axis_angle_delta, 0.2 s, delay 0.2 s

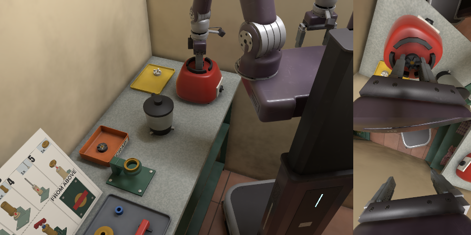R 246 -84 280, 0 0 -100, 0 100 0, 94. L 381 310 151, 0 0 -100, -99 13 0, 37. Base. Camera -675 501 899, 71 -6 -71, -12 -99 -4

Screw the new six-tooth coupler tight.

right position: 0.0 -0.1 0.0
left position: -0.2 -0.3 0.0; rotation: 0.00 0.01 -1.00 50.6; gripper: 0.0
base: 0.0 0.0 0.0
